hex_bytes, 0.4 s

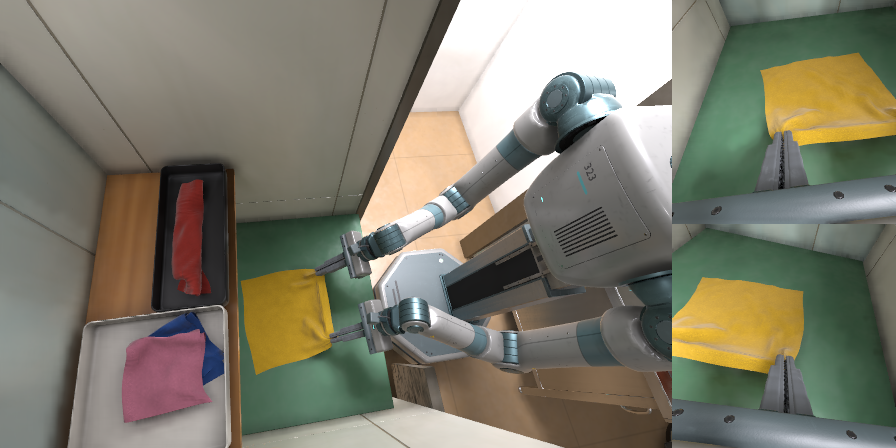R 67 991 275, -66 73 -16, -23 0 97, 3. L 114 988 80, -66 74 -15, -22 0 98, 3. Base. Camera 1850, 11 91 40, 99 -12 0

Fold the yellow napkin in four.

9AD8145A07F68DD811F5D9D78385E27AB8C7836FFF800800800
